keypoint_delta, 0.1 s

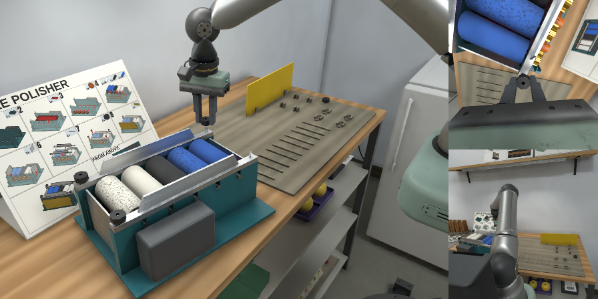R -47 417 840, 0 100 0, -94 0 34, 25. Base. Camera 1408, 0 52 86, 100 0 0

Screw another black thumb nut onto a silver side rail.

R500504500491501504509501496 B500500500
